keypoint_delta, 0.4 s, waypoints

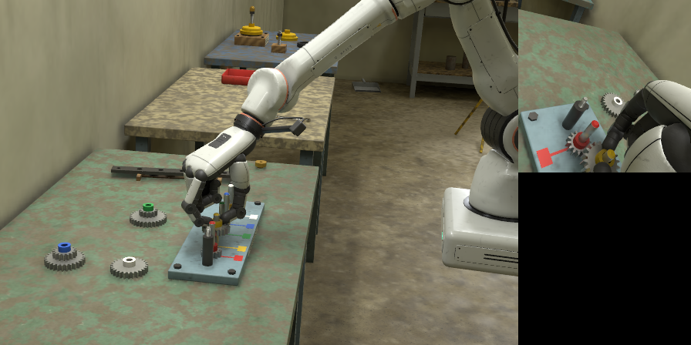R -58 569 1346, 1 100 -9, -85 -4 -53, 6, tips 24 47 154, 25 85 156, 9 64 89, -14 60 80, -31 59 72. Base. Camera 628, 2 32 95, 100 -5 0

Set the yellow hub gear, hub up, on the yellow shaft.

R499511500496499497506499503t502515494i503485492m500500500r500500500l501500500
